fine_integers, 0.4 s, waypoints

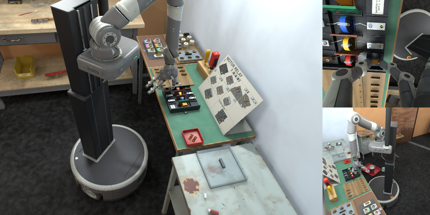R 291 290 58, 2 2 -100, -75 -66 -2, 18, tips 0 -24 177, 30 127 155, 0 18 178, -30 126 155. Base. Camera 702 -803 1081, -26 65 -72, 89 45 9
29070,29000,5806,-28453,12822,-144,1792,0,-2353,17653,3034,12653,15528,0,1769,17796,-3034,12624,15514,0,0,0

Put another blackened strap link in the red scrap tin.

29100,29054,6151,-28447,12817,-150,332,0,-1442,17132,3034,12629,15552,0,344,17267,-3034,12632,15505,-5,2,4
